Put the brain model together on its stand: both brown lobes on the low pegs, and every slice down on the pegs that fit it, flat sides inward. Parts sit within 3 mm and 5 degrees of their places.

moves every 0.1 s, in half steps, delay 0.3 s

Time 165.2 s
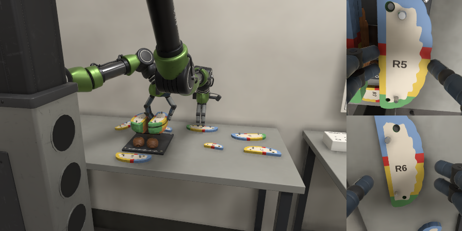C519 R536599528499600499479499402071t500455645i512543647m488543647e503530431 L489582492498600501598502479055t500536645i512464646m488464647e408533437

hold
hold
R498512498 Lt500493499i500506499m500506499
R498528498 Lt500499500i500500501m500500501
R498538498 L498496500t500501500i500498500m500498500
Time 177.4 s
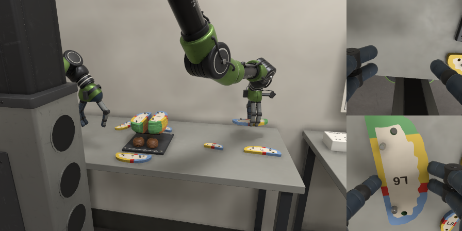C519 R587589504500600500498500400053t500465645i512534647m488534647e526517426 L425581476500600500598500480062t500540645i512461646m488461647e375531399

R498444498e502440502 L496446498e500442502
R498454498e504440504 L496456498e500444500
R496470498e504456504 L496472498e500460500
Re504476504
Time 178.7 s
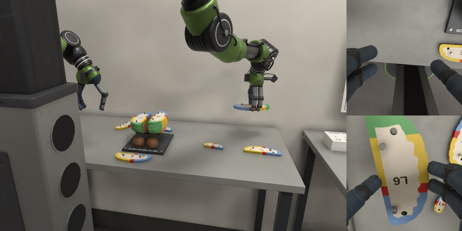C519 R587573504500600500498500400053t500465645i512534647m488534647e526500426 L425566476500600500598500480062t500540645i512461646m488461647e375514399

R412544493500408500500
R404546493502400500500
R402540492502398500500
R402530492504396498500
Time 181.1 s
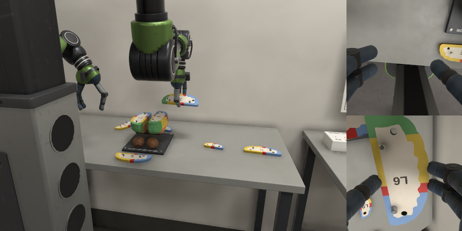C519 R507564498509585552513447584053t500465645i512534647m488534647e490515399 L425566476500600500598500480062t500540645i512461646m488461647e375514399

R406508493483404465500
R406510495479406466500
R410510495470408470500
R414516497460412473500
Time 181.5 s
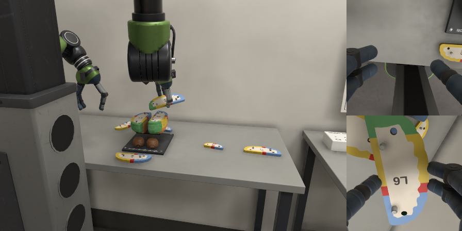C519 R492565497501587548458456580053t500465645i512534647m488534647e488515398 L425566476500600500598500480062t500540645i512461646m488461647e375514399

R422528498450416476500
R428542498443424480500
R448550498451444486500
R468550500463466491500
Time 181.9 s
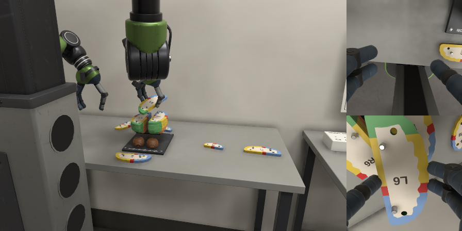C519 R477567496495594533417478551053t500465645i512534647m488534647e486515403 L425566476500600500598500480062t500540645i512461646m488461647e375514399

R486536497478484496500
hold
hold
R500502498
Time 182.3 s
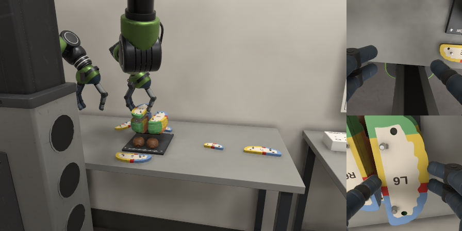C519 R468575496498600505403497523053t500465645i512534647m488534647e480511416 L425566476500600500598500480062t500540645i512461646m488461647e375514399

R500500498
hold
hold
R500498500502500500500
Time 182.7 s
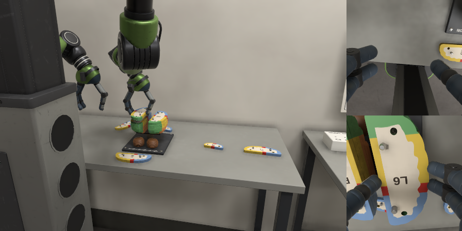C519 R467577496498600500402498520053t500465645i512534647m488534647e479511418 L425566476500600500598500480062t500540645i512461646m488461647e375514399

R500500500
R500506500
R500510500
R500512498
R500512498
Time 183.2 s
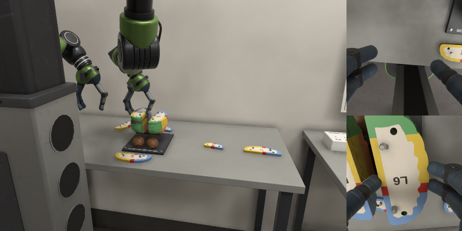C519 R467577496498600501402498520053t500465645i512534647m488534647e479511418 L425566476500600500598500480062t500540645i512461646m488461647e375514399

R500514498
R500512498
hold
hold
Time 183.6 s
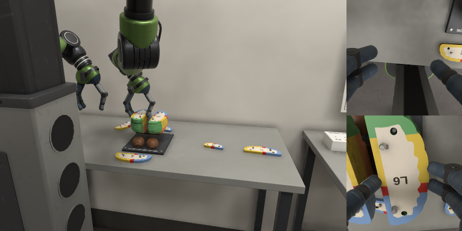C519 R467580496498600501402498520053t500465645i512534647m488534647e479511418 L425566476500600500598500480062t500540645i512461646m488461647e375514399

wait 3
Rt500506499i500494499m500494499
Rt500499500i500499500m500499500
Rt500499500i500502500m500502500
Rt500498500i500503500m500503500
Rt500497500i500504500m500504500
Rt500496500i500504500m500505500
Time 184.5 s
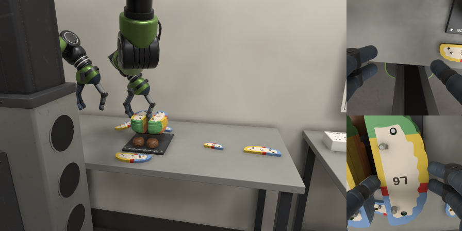C519 R467581496498600501402498520055t500463645i512535647m488535647e479510419 L425566476500600500598500480062t500540645i512461646m488461647e375514399

hold
Ri500502500m500502500
R500498498
R500496498
R500486498504498500500
R500468498508498503500t500500501
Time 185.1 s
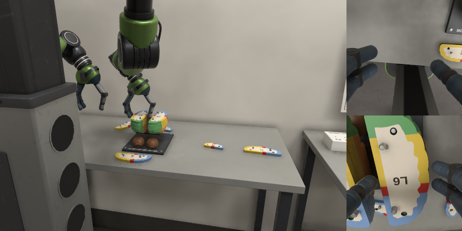C519 R467581496498600501402498520064t500459645i512540647m488540647e479510419 L425566476500600500598500480062t500540645i512461646m488461647e375514399

R508444495522506506500
R521418490539520509500
R539416483551542514500 L506500494500506500500
R558438476553564518500 L515502489500516500500
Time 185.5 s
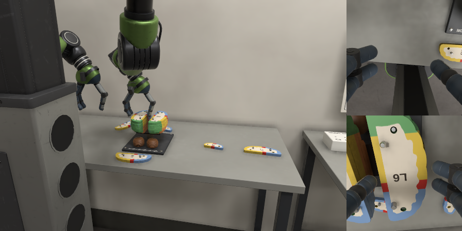C519 R467578496497600503402497520065t500458645i512540647m488540647e479511417 L425566476500600500598500480062t500540645i512461646m488461647e375514399

R574466476546580524500 L534508481500536500500
R584484476538590529500 L554516470502560500500
R588492477530594532500 L571522461502580500500
R590494477523596534500 L582524456502592500500
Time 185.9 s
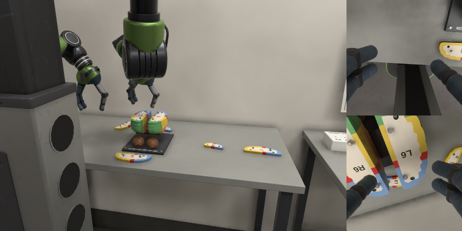C519 R473567495494595530410482539065t500459646i512540647m488540647e484514404 L426566475500600500597500475062t500540645i512461646m488461647e375515400

R592494475517598535500 L584524452502596500500
R592494475515598535500 L584524450502598498500
R592496475513598537500 L584522448506598494500
R592498475511596539500 L584522450511598489500
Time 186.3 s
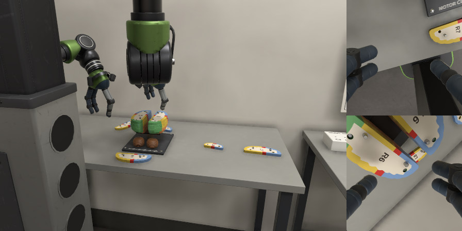C519 R487565492498588548445459573065t500459646i512540647m488540647e488515393 L437570469500600501578501437062t500540645i512461646m488461647e377515406

R592506475507596539500 L582532450511596487500
R592514477503596540500 L582548452511596489500
R592524479499596540500 L574578458506584498500
R592528481497598540500 L557614468497566510500
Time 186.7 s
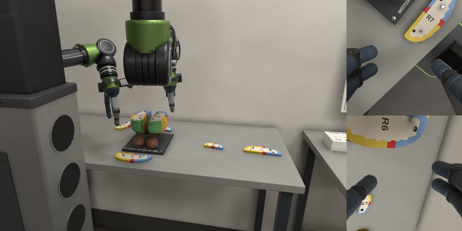C519 R502565488507585553499447585065t500459646i512540647m488540647e489515389 L450573462504600505534503406062t500540645i512461646m488461647e381515413

R592530481495598540500 L536624479491542517500
R592530481491598539500 L519606487491524515500
R590530481489596539500 L507570492
R590530481487596537500 L500536494498504504500
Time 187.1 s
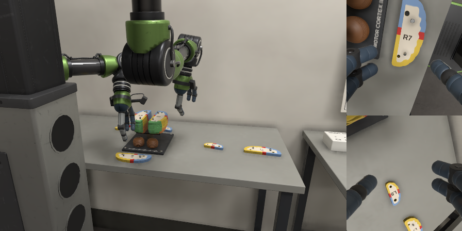C519 R517569485515587546554454570065t500459646i512540647m488540647e489515390 L462587456506600505490505401062t500540645i512461646m488461647e390515419

R588530479485596535500
R586528479483598535500 L498504498
R588528481483598533500
R588528483482598531500
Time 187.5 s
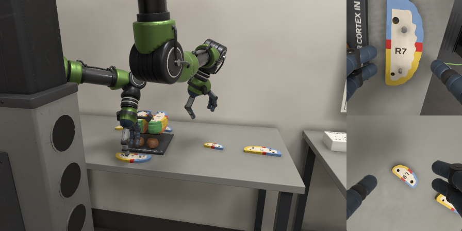C519 R532574482516593532591473533065t500459646i512540647m488540647e492515396 L463599455500600501483501401062t500540645i512461646m488461647e399513425

R588530483482598529500
R588528483482600525500
R588528481486602521500
R588528479489602517500
